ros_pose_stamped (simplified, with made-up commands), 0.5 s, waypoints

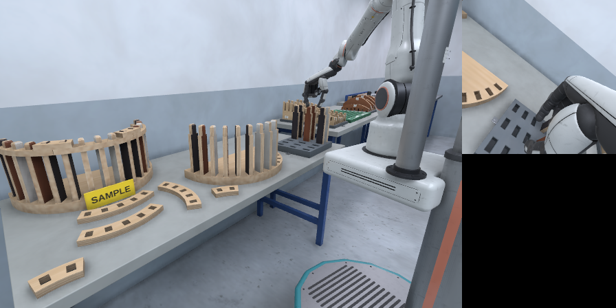R 564 -179 247, 1 2 -100, 95 31 2, 24, tips 21 35 177, 21 99 178, 9 62 105, -14 58 93, -30 55 84. Base. Camera -341 849 402, 83 -47 -31, -50 -87 -2
pose: {position: {x: 0.5643, y: -0.1785, z: 0.2466}, orientation: {x: 0.587, y: 0.809, z: 0.011, w: 0.000}}
gripper: {position: 0.0239}
thumb: {thumb_x: 0.0211, thumb_y: 0.0350, thumb_z: 0.1766}
index: {index_x: 0.0213, index_y: 0.0988, index_z: 0.1783}
middle: {middle_x: 0.0091, middle_y: 0.0616, middle_z: 0.1050}
ring: {ring_x: -0.0138, ring_y: 0.0575, ring_z: 0.0934}
little: {little_x: -0.0301, little_y: 0.0554, little_z: 0.0844}
base: {forward: 0.0000, left: 0.0000, turn_left: 0.000}

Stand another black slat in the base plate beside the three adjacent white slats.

pose: {position: {x: 0.5977, y: -0.3018, z: 0.2444}, orientation: {x: 0.608, y: 0.794, z: 0.005, w: 0.004}}
gripper: {position: 0.0229}
thumb: {thumb_x: 0.0212, thumb_y: 0.0357, thumb_z: 0.1766}
index: {index_x: 0.0211, index_y: 0.0981, index_z: 0.1783}
middle: {middle_x: 0.0090, middle_y: 0.0618, middle_z: 0.1053}
ring: {ring_x: -0.0139, ring_y: 0.0576, ring_z: 0.0936}
little: {little_x: -0.0301, little_y: 0.0556, little_z: 0.0837}
base: {forward: 0.0000, left: 0.0003, turn_left: 0.000}
